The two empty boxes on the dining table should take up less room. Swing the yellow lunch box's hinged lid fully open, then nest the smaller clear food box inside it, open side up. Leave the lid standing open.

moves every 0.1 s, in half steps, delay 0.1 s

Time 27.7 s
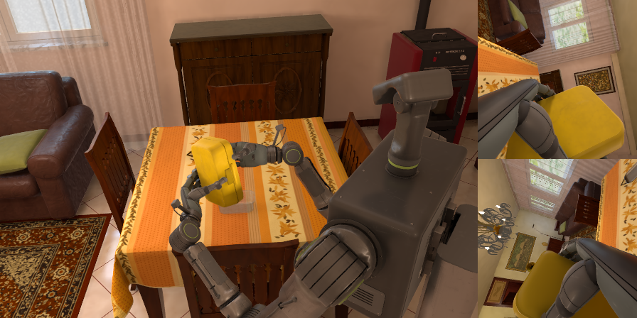C533 R479684535419479445441528576114t520477642i525628646m505629647r485629644l467624621e589752516 L469697523567468568562474426114t519525640i525372646m505372648r485370641l466365614e503750413

Lt499491503i499515504m500511502l500501501
hold
Rt490525504l500498501 Lt500490503i499516504
Lt500489503i499517504m500512501l500501501
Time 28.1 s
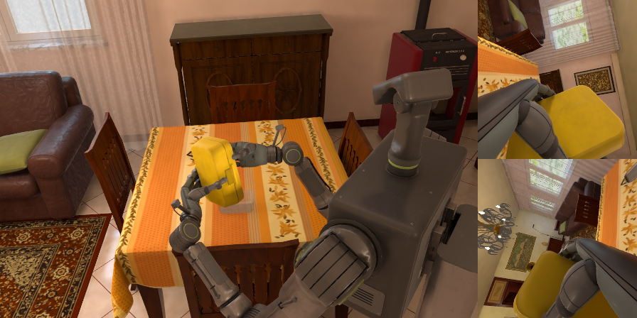C533 R479684535419479445441528576114t519477642i525628646m505629647r485629644l467626621e589752516 L469697523567468567562474426114t518525640i525372646m505372648r485370641l466366615e503750413

Lt501488503
hold
Lt501486504i499518505m500513502r500501500l500501501
hold
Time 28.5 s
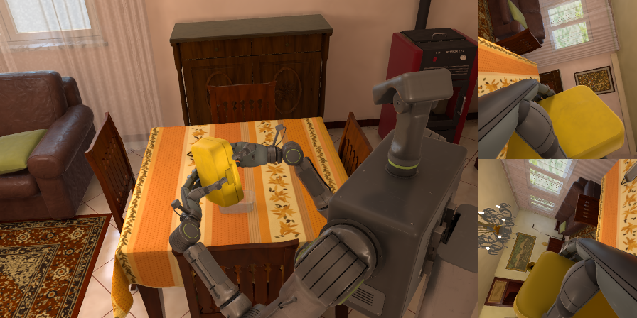C533 R479684535419479445441528575114t519477642i525628646m505629647r485629643l467626620e589752516 L469697523567468567562474426114t518524640i525373646m505372648r485370641l466367616e503750413

L504494499500502498500t501485504i499521505m500514502l500501501
R505498497500496502500 L504496499500504498500
R507498497500494502500r502486504l500499501 L502496498500506498500t501484504i499523505m500516502r500502501l500501501
R508498499500490502500 L500496498500508498500t501483504i499523505l500509506
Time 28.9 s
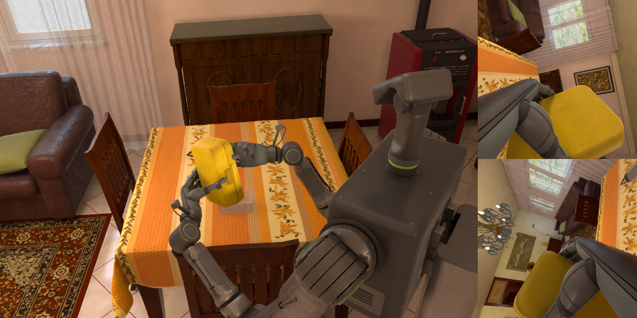C533 R479684535420479444440528575114t518478642i525628646m505630646r485630643l467626620e589752517 L469697523567468567562474426114t518524641i525372646m505372648r485370641l467368616e503750413

R508498501499488504500m501489502r501484504l500497502 L500496498500510498500
Rr501483504l500495503 Lt502481504i499523505m500517502r500504501
hold
hold
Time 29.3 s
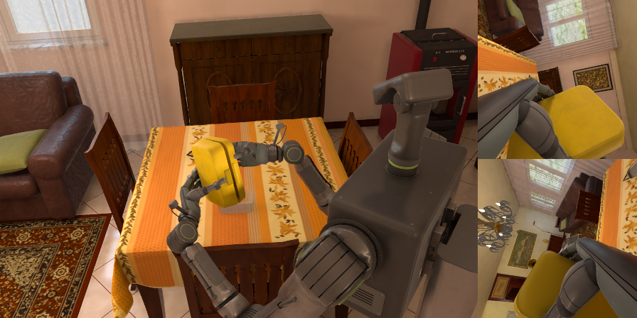C533 R480684536422478441437529572114t518478642i525628646m505630647r485630644l467626620e591751520 L469697523569467564559475423114t519524641i525373647m505372648r485372642l466372619e501749413

Rm500489501l500497502 L502494498
hold
hold
R502500498499492504500 L500496500501506496500t498481505r501504502
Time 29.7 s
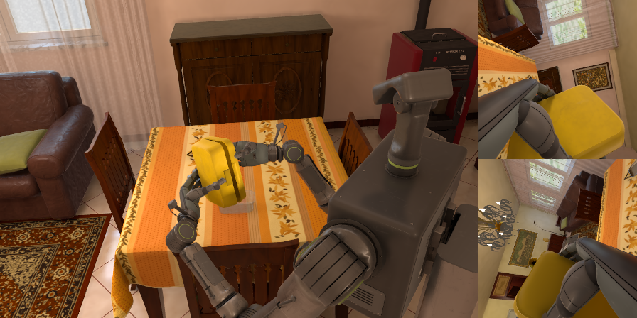C533 R480684536423478441437529572114t518478642i525628646m505630647r485630644l467626621e591751520 L469697522570467564559475423114t520524641i525373647m504373648r485372642l466372619e500749413

R504502503499484504500 L498498500501512494500
R506504511497474508500 L492500497503520492500
R509506518494464509500 L489500496504528490500m500515502r500505502
R510506524492456513500 L484500497506536491500
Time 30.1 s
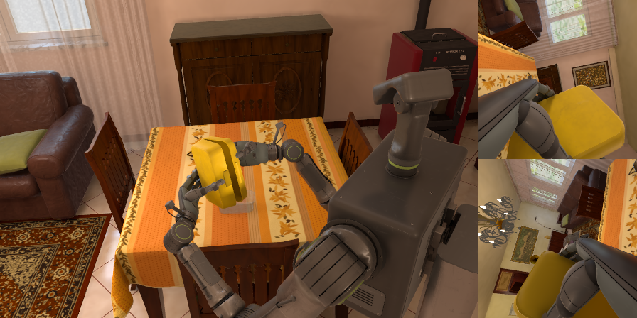C533 R481684537428476435431529566114t519478642i525628646m505630647r485630644l467626621e595750527 L468697522573465559554475419114t519525641i525373647m505373648r485372643l466372619e496747412

R512506526492450513500 L482498497506540489500t498480504r500507502l500506504
R512506526491448515500 L482500499506542489500
R510506526491448515500 L482500499506542489500
R508504526491448515500 L484498499508542489500r501508502l500508505
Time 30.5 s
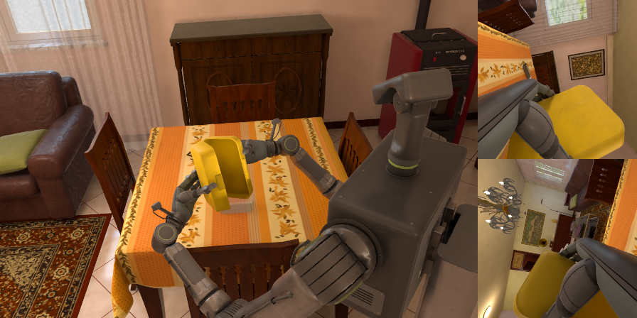C533 R483686541448469420415527545114t519478642i525628646m505629647r485629644l467626621e598744540 L465698521581460543535475410114t520525641i525373647m504373648r485373643l466372619e486741415

R504504523491448515500 L484498501508542489500
R500504522491446515500 L485500504508542489500
R498506522491448517500 L485500506506540489500
R496506522491450515500 L487502506506540489500
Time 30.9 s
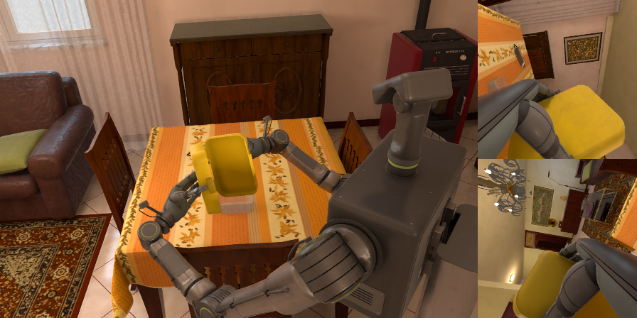C533 R485687545474462411405524518114t519477642i525628646m505629647r485629644l467625621e591736548 L462699520587455522513478403114t522525641i524373647m504373649r485374643l466373620e477731422

R495504517491452515500 L487500506506538491500t493480504m501514501r501507502l501507504
R496502511494460513500 L491500505505530493500
R497500506496470511500 L496498501505522495500
R500498500499482508500 L500498500503514496500
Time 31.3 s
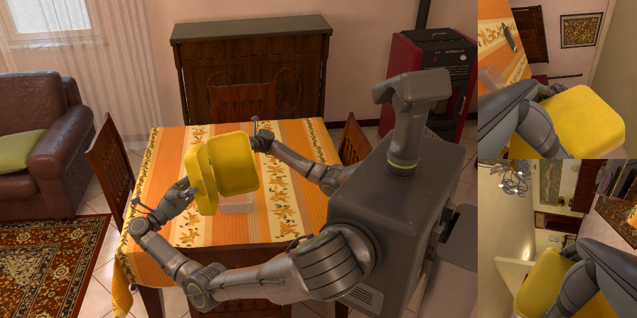C533 R485688549498456410402518493114t519478642i525628646m505629647r485629644l467625621e580729551 L459700521587451504493481402114t522525641i524373647m504373649r485374644l466374620e471720432

R503496496 Lt492480504m502514501r501508503l501506503
hold
L503496496t491480504r501509503l501505503
Li500522505r501511503l500503502
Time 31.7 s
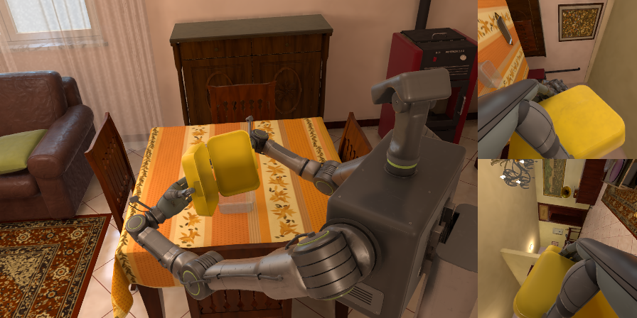C533 R485688549504456410402516488114t519478642i525628646m505629647r485629644l467625621e578727552 L459700521587450499488482402114t522525641i525373647m505373649r485374644l467374620e470717434

hold
Rt496513503i500491503m501494501r501493502l500499500 Ll501507504
R503498496t499500500i500499500m500499500r500500501l500501500 L503496496
R503498496t500499500i500500499m500501500r500501500
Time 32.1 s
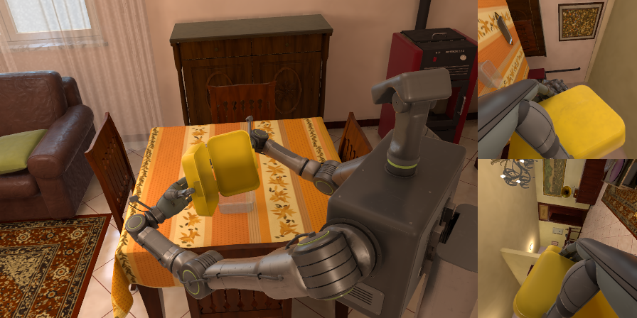C533 R485688549504456410402516488114t520477642i525629646m505630647r485630644l467625621e578727552 L459700521587450499488482402114t521525641i525374647m505374649r485374645l467374620e470717434

Rt498499499i500500499m500501499r500500499l500502499
Rt498500499r500500499
Rt498499499i500501500m500501499r500501499l500501499 Lt490479504i501521505l501507504
Rt498496496i500505497m500505496r500505497l500504497
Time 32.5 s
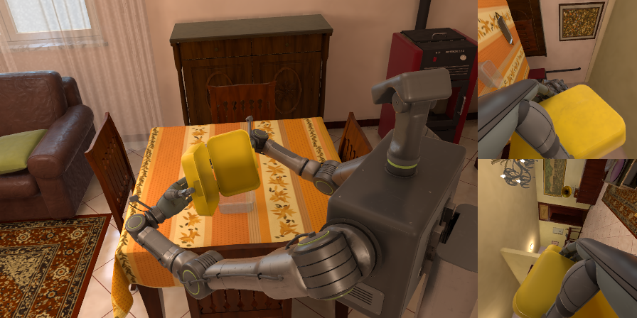C533 R485688549505456410402515487114t520475641i525631644m505632645r485631643l467627620e578727552 L459700521587450499488481402114t522525641i524374647m505374649r485374645l467374621e470717434

Rt500494495i500510494m500507494r500507494l500509493
Rt500494496i500511492m500509493r500511491l500511491
Rt499498498i500506495r500506494l500508493
Rt499500500m500503498r500504496
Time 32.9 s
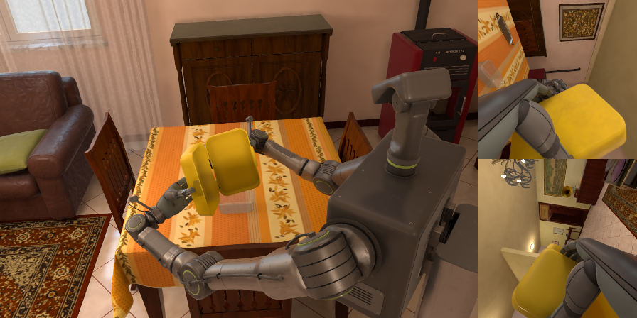C533 R485688549505456410402515487114t519469636i525641637m505641638r485641635l467637612e578727552 L459700521587450499489481402114t522525641i525373647m505374649r485374645l467375621e470717434

Rr500501499
hold
R502498498
Lt489479504i501522505r501510502
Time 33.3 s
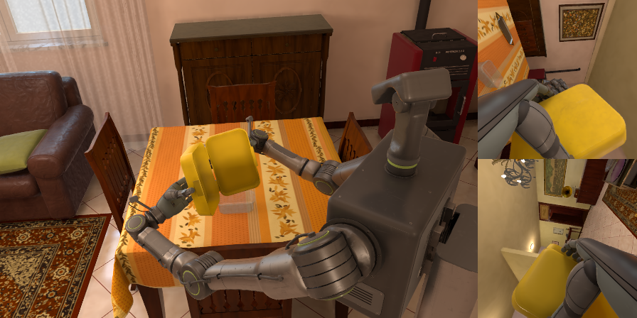C533 R485688549505456410402515487114t518469637i525642636m505642638r485643633l466639609e578727552 L459700521587450500489482402114t522525641i525373647m505374649r485374645l467375621e470717434

hold
hold
hold
R502498498
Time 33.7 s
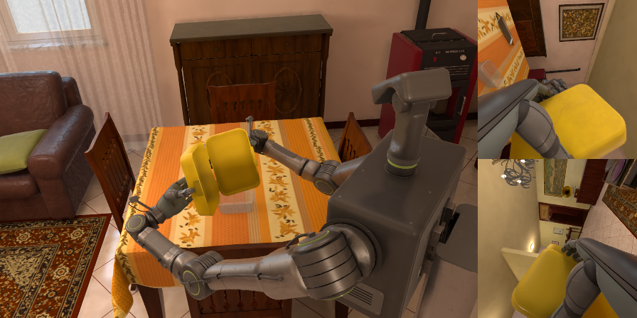C533 R485688549505456410402515487114t518469637i525642636m505642638r485643633l466639609e578727552 L459700521587450500489482402114t521525641i525373647m505374649r485374645l467375621e470717434

hold
R501500506500502500500
R501504520500508498500
R502508539501516496500
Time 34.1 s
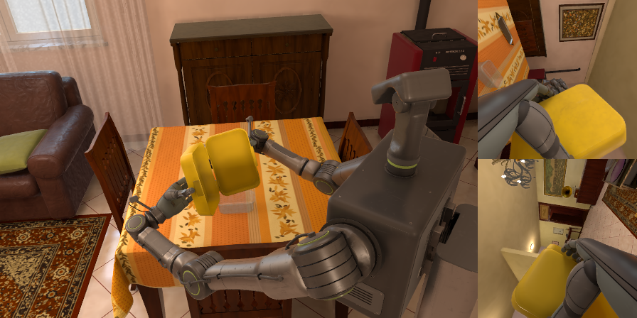C533 R485688550504456410402515488114t518469637i525642636m505642638r485643633l466639609e578726552 L459700521587450500489482402114t521525641i525373647m505374649r485374645l467375621e470717434

R507514554503526492500
R513518555504536490500
R521518544504540490500 L505494495500498500500
R520512526503536492500
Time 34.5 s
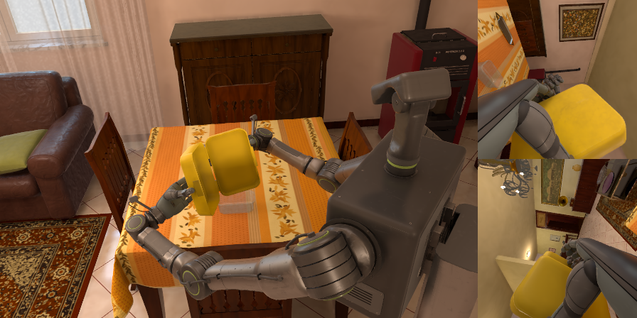C533 R485691558490458410402519502114t518469637i525642636m505642638r485643633l466639609e587728555 L459700521587450500489481402114t521525641i525373647m505374649r485374645l467375621e470717434

hold
R508500499 L503496494t488479504r501509502l502507504
hold
hold
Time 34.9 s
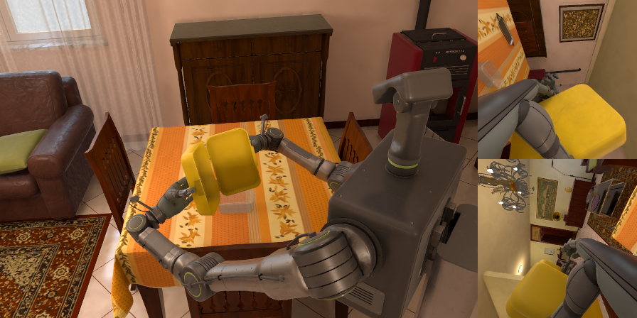C533 R487692561477459412404522515114t518469637i525642636m505642638r485643633l466639609e593731554 L459700521587450500490481402114t521525641i525373647m505374649r485374645l467375621e470718433

hold
hold
hold
L505494495
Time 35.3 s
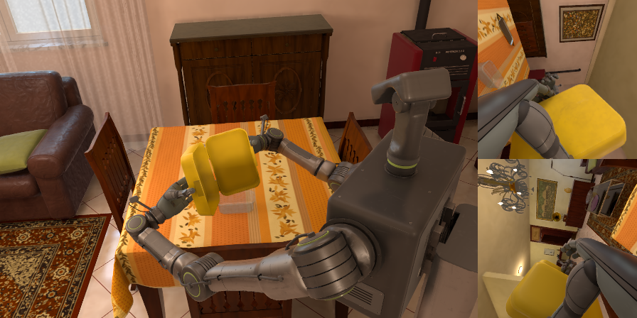C533 R487693561477459412404522515114t518469637i525642636m505642638r485643633l466639609e593731554 L459700521587450500490481402114t521525641i525374647m505374649r485374645l467375621e470718433

R503496494 L505492493
L508492491
hold
hold
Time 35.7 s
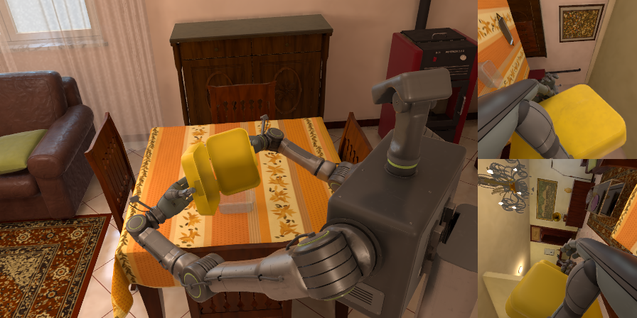C533 R487693561477459412404522515114t518469637i525642636m505642638r485643633l466639609e593731554 L459699521587450500490481402114t521525641i525374647m505374649r485374645l467375621e471719433

L503496494
hold
hold
R506500499500506498500t500504502i500497503m500497503r500496503l500498502 L503496494500498500500
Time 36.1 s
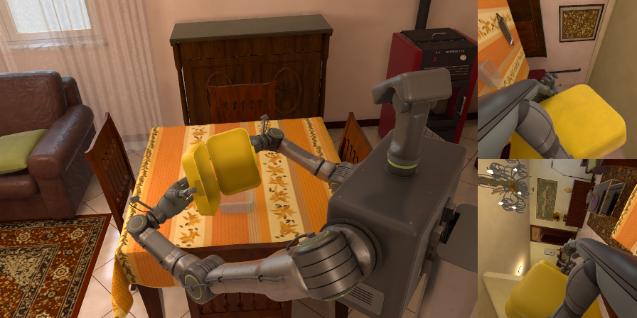C533 R487692561477459412404522515114t518469637i525642636m505642638r485643633l466639609e593731554 L460699520587450500490481402114t521525641i525374647m505374649r485374645l467375621e471719433

R514504500501514496500t500505503i500496504m500495504r500495504l500497503 L505494495500496500500
R526512504501522492500i500495504m500495504r500495504l500497503 L508494491500492502500
R537518510501530492500i500494504m500494503r500495504l500496504 L510492490498488502500
R540520513502534490500t500501501i500493504m500495504r500495504l500495504 L512492488497486504500
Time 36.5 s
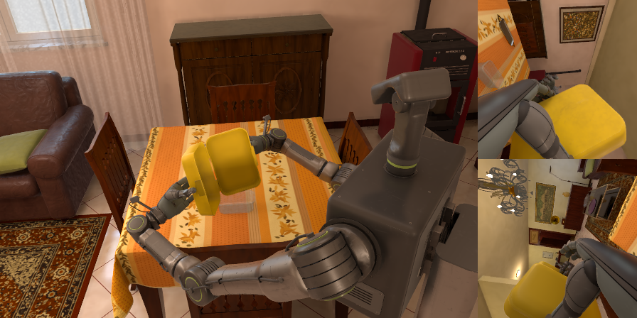C533 R489694562469460414406524522114t518474639i525637641m505637642r485638637l467637612e600735553 L460699520587451503492481402114t521525641i525374647m505374649r485374645l467375621e472722430

R542522515502536490500t500501501i500494504m500495504r500494504l500494504 L513492486495484503500
R538520515502536490500t500503502i500495503m500495503r500493503l500495503 L514492488497482504500
R534518516502536490500t500504502i500495503m500494503r500493503l499495503 L512492488497482504500
R526512513502536490500t500504502i500494503m500494503r500494503l499495503 L514492488497482504500
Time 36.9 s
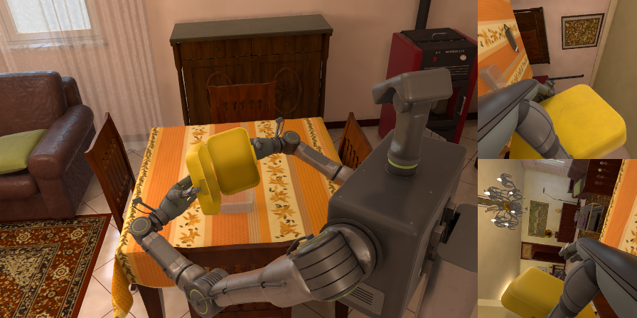C533 R494698565451463421413529541114t518476641i525630645m505630646r485629642l468625621e614739550 L462698519587453512502478402114t521525641i525374647m505374649r485374645l467375621e475729424

R523506510502538490500t500505503i500494503m500495503r500496502l499496503 L514490488497482504500
R522500502502538490500t500505503i500495502m500495501r500496501l499496502 L515492486495482503500
R521496495501538492500t500506503i500496501m500494500r500495500l500496502 L515492486495480503500
R522494488501536492500t500506503i500497501r500495500l500502499 L516492487495480505500
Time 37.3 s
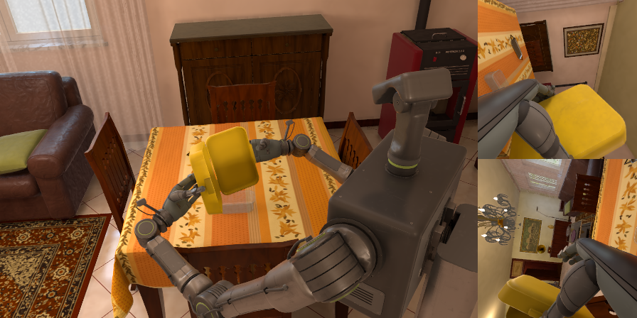C533 R497700567433468433426533558114t517483645i525623649m505623649r485623645l467618625e623743547 L464698518587456522512476404114t521525641i525374647m505374649r485374645l467375621e479735419

R523492486501538494500t500506502i500495500m500495500r500495500 L516490489497478506500
R523492486501538494500i500495500m500495500r500495500l500501500 L516490489497480506500
R521492485503538496500t500504501m500495500r500495500l500498501 L516490491497480504500
R516494489505536495500t500506501i500496500m500495500r500495500l500496502 L514492490497484504500t490479504i502522505r500509502l501508504
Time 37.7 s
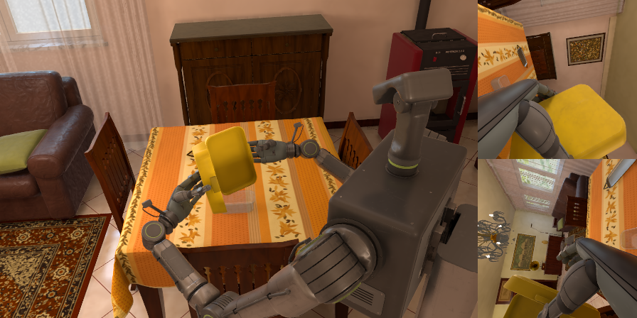C533 R500699567420471448441535572109t518489647i525616649m505616649r485616645l467619625e627747540 L466697518585459533524474406114t521525641i525374647m505374649r485374645l467375621e484740414

R508496487505536495500t500508501i500495500m500495500r500495500l500496502 L511494494500488502500
R494496485505532495500i500495500m500495500r500495500l500495502 L507496493500492502500
R479498480505528495500t500504500i500495500m500495500r500495500l500496502 L505496497l500505503
R464498474505522495500t500503500i500495500m500495500r500495500l500497501 L503496496500496500500
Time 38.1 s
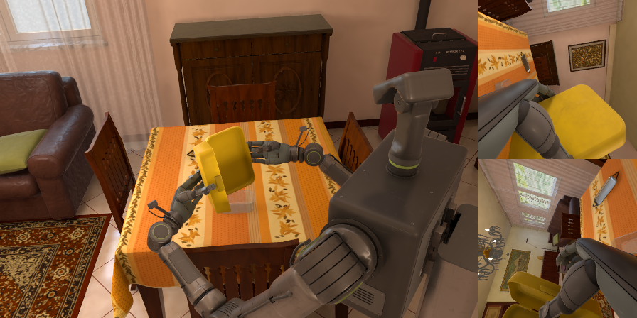C533 R501699566410475463456535583095t518498648i525611649m505610649r485610645l467612628e623752530 L467697517583461540531473409114t521525641i526374647m505373649r485374645l467375621e486742413

R456498470505518495500t500503500i500495500m500495500r500495500l500497501 L503496496
R455500468505514497500t500503500i500495500m500495500r500495500l500494502 Ll501508505
R460500471503512496500t500503500i500495500m500495500r500495500l500492501
R473500479t500503500i500495500m500495500r500495500l500493501
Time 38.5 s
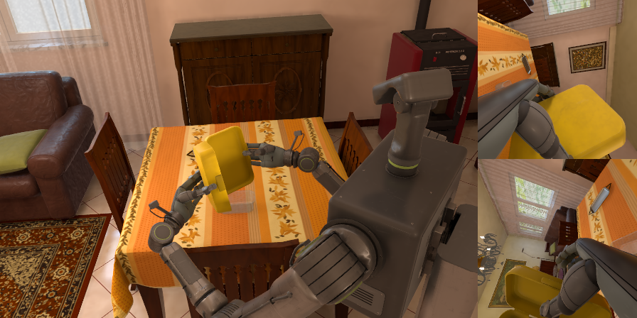C533 R494700562406478472466534588084t518502648i525604649m505603649r485603645l468606630e611756519 L467696517583461541532473409114t520525641i526373647m505373649r485374645l467374621e487743412

R486498487t500503500i500495500m500495500r500495500l500495500
Rt500503500i500495500m500495500r500495500l500495500
Rt500503500i500495500m500495500r500495500l500495500
Rt500503500i501495500m500495500r500495500l499496500
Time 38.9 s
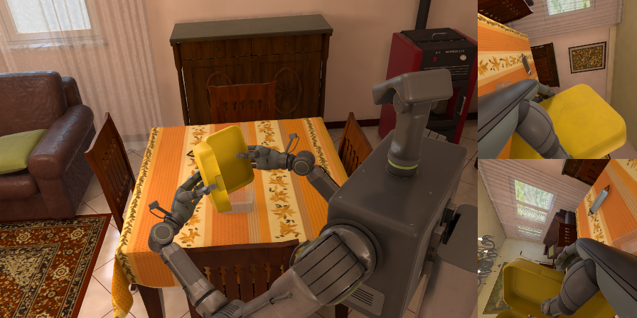C533 R491700560406479474469534589074t518505648i524597649m505597649r485597645l468598630e607757516 L467696517583461541532473409114t520525641i526374647m505373649r485374645l467374621e487743412

Rt500503500i501495500m500495500r500495500l499495500
Rt500504500i500495500m500495500r500495500l500495500
Rt500504500i500495500m500495500r500495500l500495500
Rt500504500i500495500m500495500r500495500l500495500
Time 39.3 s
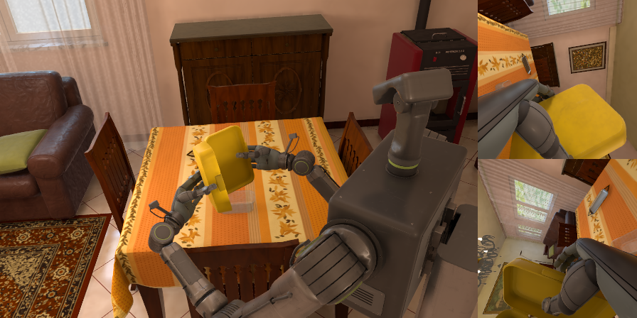C533 R491700560406479474469534589063t518509648i525591649m505590649r485590645l467591630e607757516 L468696517583461541532473409114t520525641i526374647m505373649r485374645l467374621e487743412

Rt500505500i500495500m500495500r500495500l500495500
Rt500505500i500495500m500495500r500495500l500495500
Rt500506500i500495500m500495500r500495500l500495500 Lt492479504i501523505
Rt500506500i500495500m500495500r500495500l500495500
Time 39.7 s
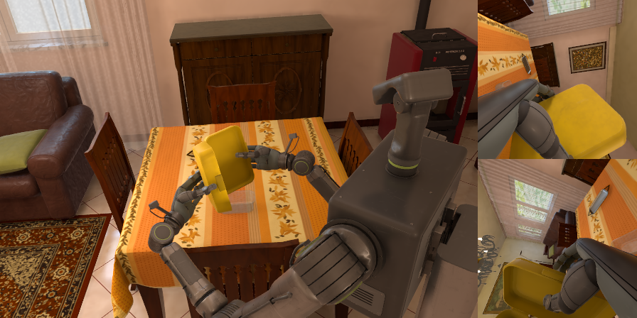C533 R491700560406479474468534589051t518515648i525584649m505584649r485584645l467585630e607757516 L468696517583461541532473409114t520525641i526374647m505373649r485374645l467374621e487743412

Rt500507500i500495500m499495500r500495500l500495500
Rt500507500i500495500m499495500r500495500l500495500
Rt500507500i500495500m500495500r500495500l500495500
Rt500507500i500495500m500495500r500495500l500495500
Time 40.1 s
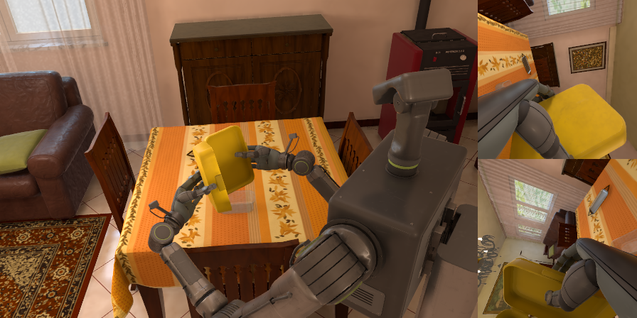C533 R491700560406479474468534589036t518524648i525578649m504577649r485577645l467579630e607757516 L467696517583461541532473409114t521525641i526374647m505373649r485374645l467375621e487743412

Rt500507500i500495500m500495500r500495500l500495500
Rt500507500i500495500m500495500r500495500l500495500
Rt500507500i500495500m500495500r500495500l500495500
Rt500507500i500494500m500495500r500495500l500495500
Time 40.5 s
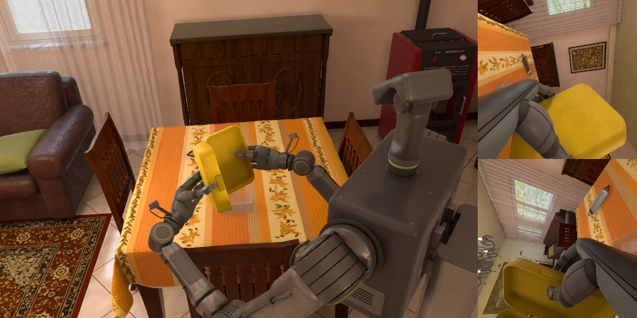C533 R491700560406479474468534589021t518532649i525572649m505571649r485571645l467572630e607757516 L468696517583461541532473409114t521525641i526374647m505373649r485374645l467375621e487743412

Rt500507500i500494500m500495500r500495500l500495500
Rt500507500i500494500m500495500r500495500l500495500
Rt500501500i500494500m500495500r500495500l500496500
Rt500506498i500498499m500499499r500495500l500496500
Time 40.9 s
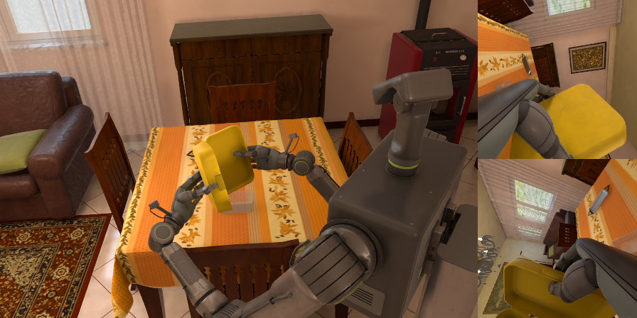C533 R491700560406479474469534589008t518539649i525565650m505564649r485564645l467566630e607757516 L467697517583462541533473409114t521525641i526373647m505373649r485374645l467374621e487743412

Rt501518494i499492496m500498498
Rt503531488i499487493m501495496r500496498
Rt504533486i499483492m501493496r501494497l501497499
Rt504528488m501492496r501493497l502496498 Lt496488504i500512503m501507501r500504501l500504502
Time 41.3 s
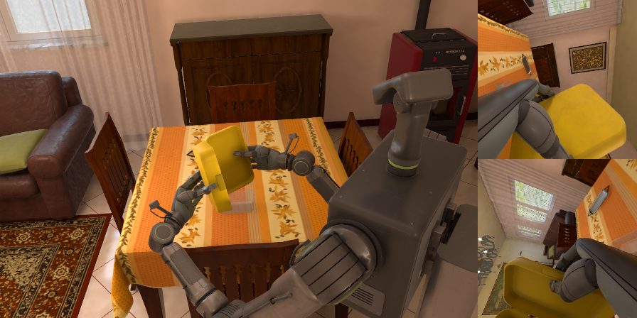C533 R491700560405480475469533589000t518546646i526563649m505563648r485562645l467564631e606757515 L468696517582462542533473410114t521525641i526373647m505373649r485374645l467374621e487743412

R504498499500498502500i497483492r501494497 Lt501500500i500500501m500501500r500500501l499500500
Lt500500499i500499500m500499500r500499500l500499500
Rm500493497l501497499 Lt499500499m500499499r500499499l500498499
Lt499500500i500501500m500499499
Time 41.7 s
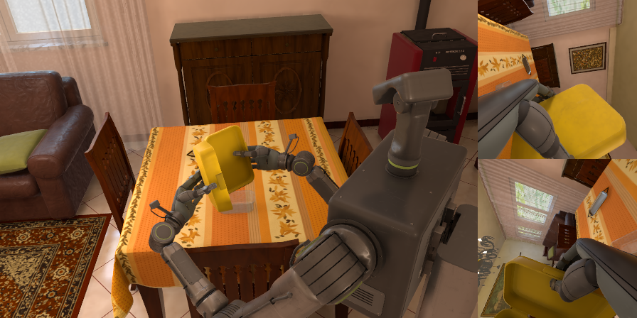C533 R491700560405480476470533590000t518546646i524563648m505562648r485561644l467563630e607757515 L468696517582462542533473410114t522528640i525370646m505372649r485373645l467374621e487743412

L501498496t499500500i501499499m500498499r500498499l500498499
Lt500503498i501494496m500495497r500495497l500496497
Lt498504495i501489492m500489493r500493495l501494495
Lt497507493i501486486m500487490r500489492l500489491
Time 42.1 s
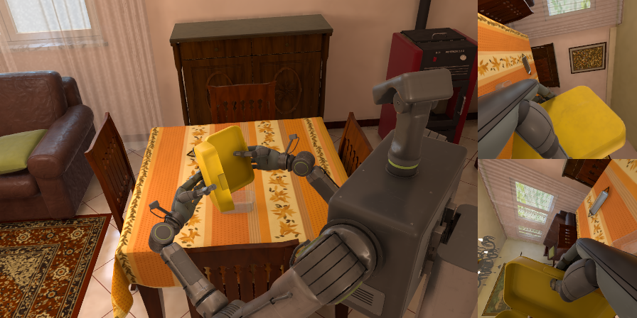C533 R491700560405479475470533589000t518546646i523563648m505562648r485561644l467563630e607757515 L468696517582461541533473409114t521530639i525370646m505368646r485369642l467371619e487743412

Lt495509492i500488489m500490492r500493494
Lt498505495i500493495r500492494
Lt500499501i499498500r500494495l499496496
Rt504526489 Lt501496504
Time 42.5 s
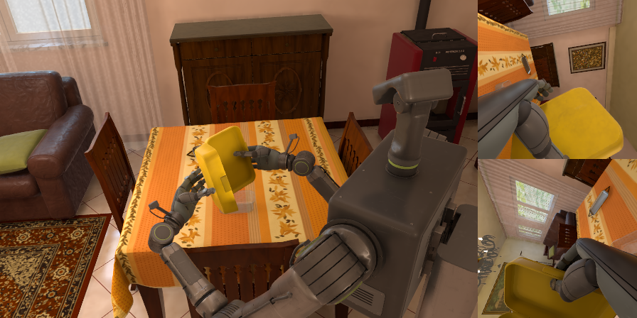C533 R491700560405480474469533589000t517546646i523563648m505562648r485561644l467563630e607757516 L467696517583461541532473409114t517538631i526356634m505356637r485358634l467361610e487743412

hold
L501498496r500499500
Lt500499500
L501500496
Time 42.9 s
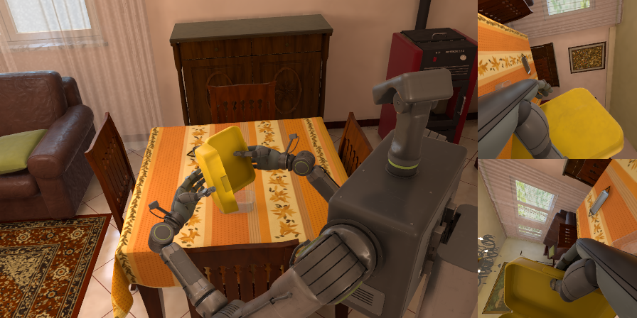C533 R491700560405480474469533589000t517546646i523563648m505562648r485561644l467563630e607757516 L467696517583461541532473409114t517534635i525356635m505356636r485355631l467361610e487743412

L501500496
hold
L499498496
R504494503498500500500 L493502493
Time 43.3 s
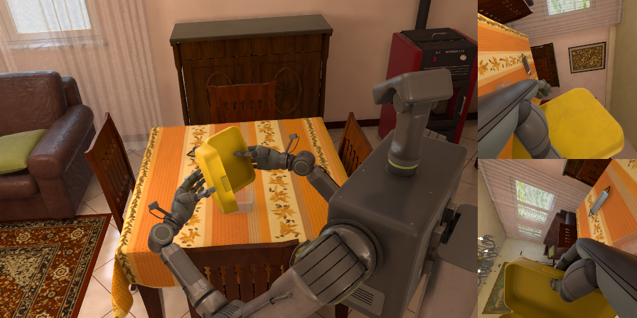C533 R491700560405480474469533589000t517546646i523563648m505562648r485561644l467563630e607757516 L467697517583461541532473409114t516533635i525356635m505356636r485355632l467361610e487743412

R510488514501498496500 L482506487
R518480536506498489500 L471512469500496500500
R530472560512496480500 L459514442500492500500
R539466580515494472500t504525490m500493496 L462512412500484500500
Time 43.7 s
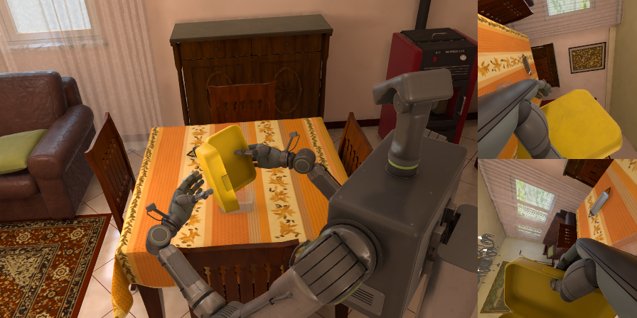C533 R492699563405484473469532590000t517546646i523563648m505562648r485561644l467563630e611754525 L464698514582461541533473409114t516532635i525356635m505356636r485355632l467361610e485743408

R547460591518494467500 L475502386500478500500
R555458595520494465500 L490494366500472500500
R563462594521492461500 L498488354502470500500
R570470591523492459500 L503486350502468500500
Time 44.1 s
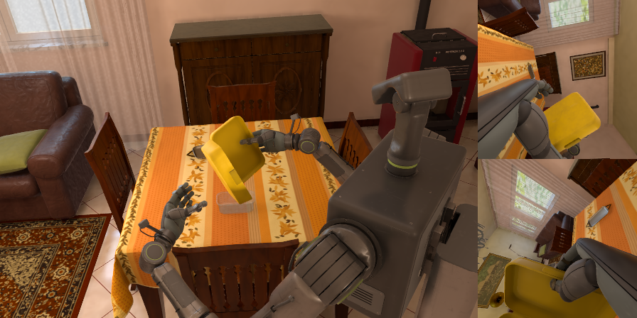C533 R499694578405505469471527592000t517546646i523563648m504562647r485561644l467563630e623738553 L459699498577462552544473415114t516532635i525356635m505356636r485355632l467361610e486748387

R573482583521492459500 L502486358502470498500
R578494576521492459500 L503488375502474498500
R584506567521492459500 L502490403502480498500
R587514559523492459500 L502492431502486498500
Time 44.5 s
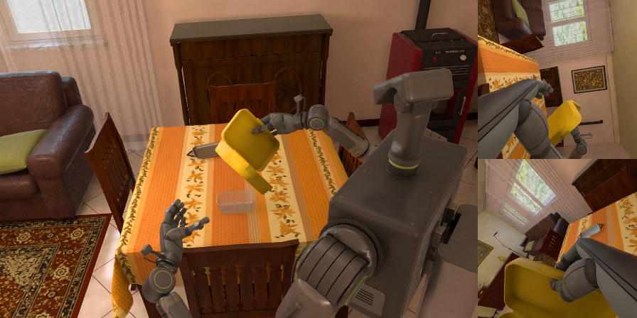C533 R511693591411530467473521594000t517546646i523563648m504562647r485561644l467563630e638718570 L458697476567462564558473423114t516532635i525356635m505356636r485355632l467361610e490748361

R593524552523492459500
R596532547523492459500
R596538543521492459500
R597546539521492459500
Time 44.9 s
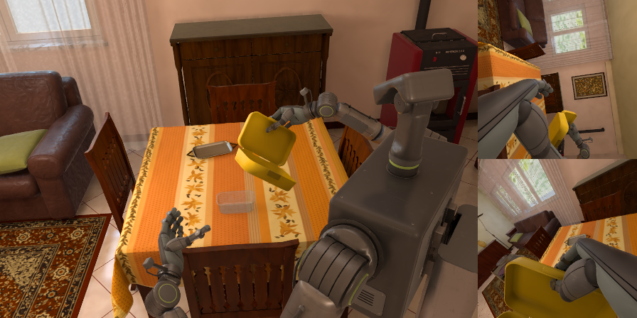C533 R526699600422554469473515595000t517546646i523563648m504562647r485561644l467563630e653705574 L458696470564462567562473426114t516532635i525356635m505356636r485355632l467361610e491748355

R597556537521492459500t504524491l500497499
R598568533523492459500
R594580530523492459500
R591590526520494463500
